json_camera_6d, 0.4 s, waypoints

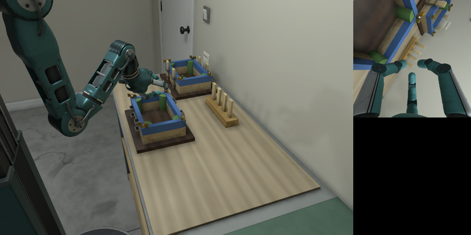R -63 -119 1027, 63 14 77, 50 -83 -26, 29, tips 0 -23 153, 20 11 153, -20 11 153. Base. Camera 709, -2 -83 -56
{"arm": {"position": [-0.063, -0.119, 1.027], "rotation": [-0.600, -0.541, 0.589, 0.495, -0.830, -0.258], "gripper": 0.029, "thumb": [0.000, -0.023, 0.153], "index": [0.020, 0.011, 0.153], "middle": [-0.020, 0.011, 0.153]}, "base": [0.000, 0.000, 0.000]}

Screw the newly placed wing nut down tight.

{"arm": {"position": [-0.052, -0.093, 1.011], "rotation": [-0.221, -0.778, 0.588, 0.694, -0.549, -0.466], "gripper": 0.030, "thumb": [0.000, -0.023, 0.153], "index": [0.020, 0.012, 0.153], "middle": [-0.020, 0.011, 0.153]}, "base": [0.000, 0.000, 0.000]}
